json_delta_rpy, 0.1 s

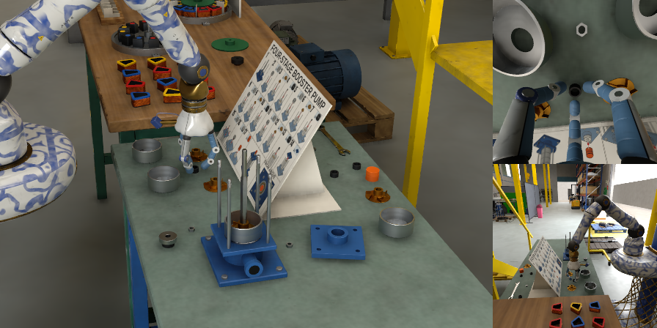R 517 110 22, -1 0 -100, 64 77 0, 31, tips 0 -24 147, 20 12 147, -20 12 147. Base. Camera 133 -1607 958, 25 85 -47, 96 -28 2

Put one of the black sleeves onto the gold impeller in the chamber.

{"arm": {"grip": 0.21}}
